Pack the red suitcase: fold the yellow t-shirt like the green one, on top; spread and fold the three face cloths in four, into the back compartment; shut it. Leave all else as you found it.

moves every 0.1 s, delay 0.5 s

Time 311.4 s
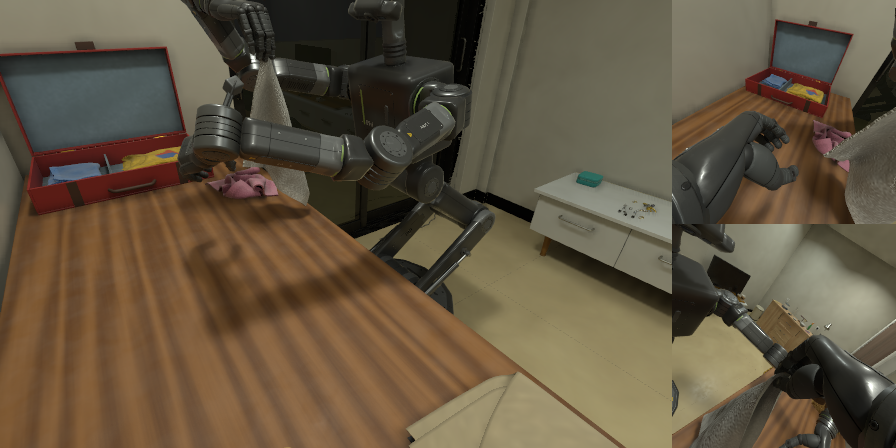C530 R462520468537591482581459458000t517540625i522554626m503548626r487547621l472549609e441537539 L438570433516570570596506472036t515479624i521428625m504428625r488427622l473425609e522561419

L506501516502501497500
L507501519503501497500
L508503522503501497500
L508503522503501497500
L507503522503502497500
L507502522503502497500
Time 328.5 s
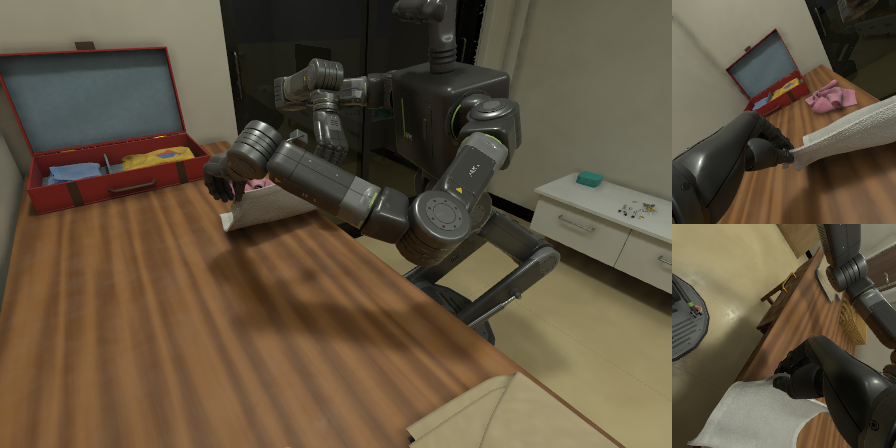C530 R494586458468594505547520414000t517539626i522554626m503548626r487547621l472549609e466556543 L448585425485593533563535431000t516459626i522445627m504450627r488453622l473451609e539575373

R517520475503500501500 L516521476505500503500
R517517475502500501500 L517518474505500503500
R518514473502500501500 L519515473504500503500
R518509473e512492468 L518511473
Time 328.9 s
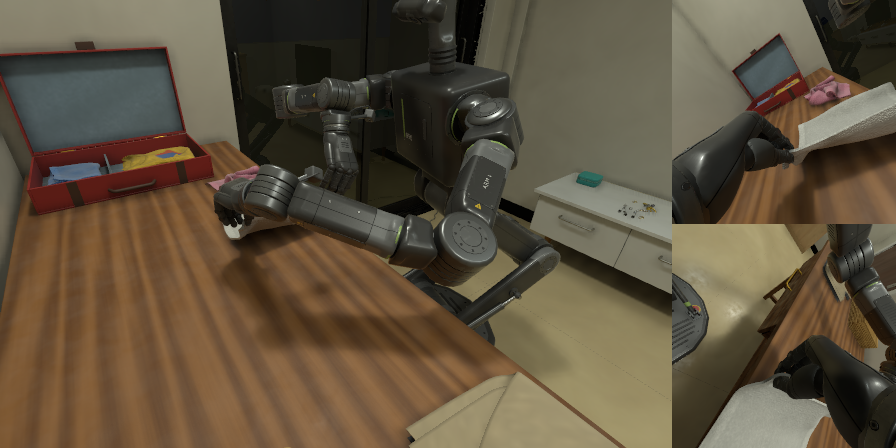C530 R500595449466594508546524414000t517539626i522554626m503548626r487547621l472549609e467559532 L454595416480590540562543434000t516459626i522445627m504450627r488453622l473451609e549582370

R516505478e509483474 L514507479501500501500
R511502484e507485482 L511503485e507496496
R506500493e504495490 L506501493
hold
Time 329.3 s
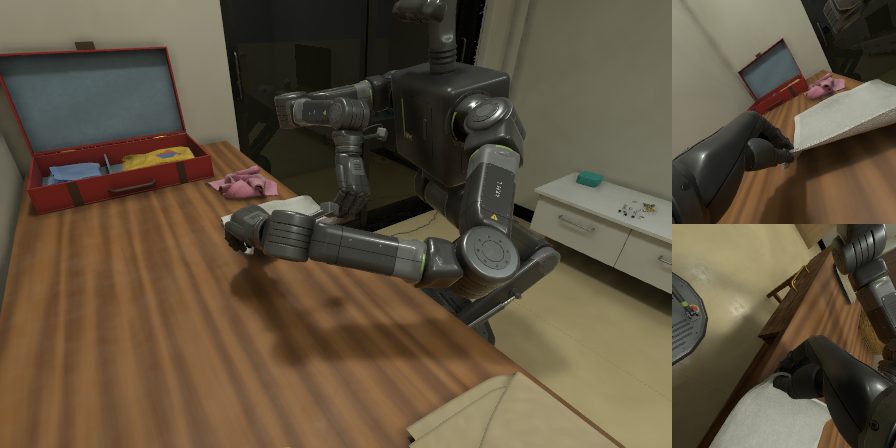C530 R506604440464593511545528415000t517539626i522554626m503548626r487547621l472549609e471562519 L460603406477586545560549437000t516459626i522445627m504450627r488453622l473451609e558587369

hold
hold
R500499501
R500496502499500500500 L500495502498500499500
